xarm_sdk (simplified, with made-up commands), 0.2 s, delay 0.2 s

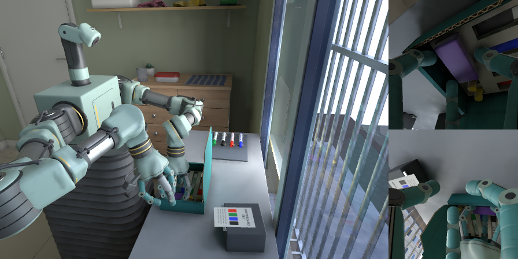R 408 -303 159, 34 0 -94, -66 71 -24, 39, tips 0 -28 146, 24 14 146, -24 14 146. L 395 -156 40, 0 -22 -98, 0 98 -22, 53, tips 0 39 147, 27 -18 145, -27 -18 146. Base. Camera 573 -820 626, -14 89 -44, 99 15 -2
right.set_servo_cartesian([407.7, -302.9, 158.5, -165.5, 14.1, -133.4])
right.set_gripper_position(235)
right.move_thumb(0.0, -28.2, 146.5)
right.move_index(23.7, 13.7, 146.3)
right.move_middle(-23.7, 13.7, 146.3)
left.set_servo_cartesian([395.2, -155.8, 39.7, -167.5, 0.1, 179.8])
left.set_gripper_position(318)
left.move_thumb(0.0, 39.1, 146.5)
left.move_index(26.6, -17.8, 145.3)
left.move_middle(-27.2, -17.9, 145.8)
base.move(0.0, 0.0, 0.0)

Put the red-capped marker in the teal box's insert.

right.set_servo_cartesian([407.8, -302.9, 158.5, -165.5, 14.1, -133.3])
right.set_gripper_position(237)
right.move_thumb(0.0, -28.0, 146.0)
right.move_index(24.0, 13.8, 146.4)
right.move_middle(-24.0, 13.8, 146.4)
left.set_servo_cartesian([395.9, -155.4, 48.4, -167.5, 0.1, 179.8])
left.set_gripper_position(333)
left.move_thumb(0.0, 36.1, 146.5)
left.move_index(30.5, -18.1, 146.5)
left.move_middle(-30.3, -17.8, 146.4)
base.move(-0.1, 0.0, 0.0)
